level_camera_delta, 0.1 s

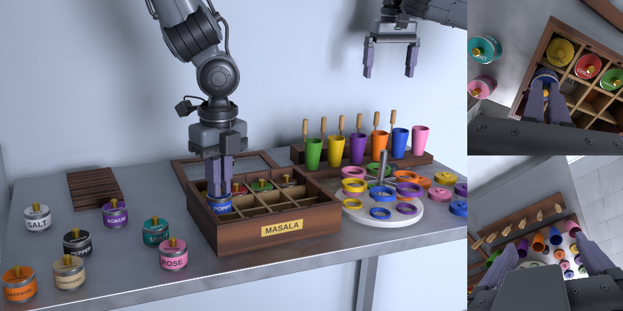R 376 262 1198, 0 100 0, 100 0 8, 94. L -25 391 820, 1 100 0, 81 0 59, 12. Base. Camera 479, 0 37 93, 100 0 0

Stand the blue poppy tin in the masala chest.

R500500500 L499522500500500500488 B500500500
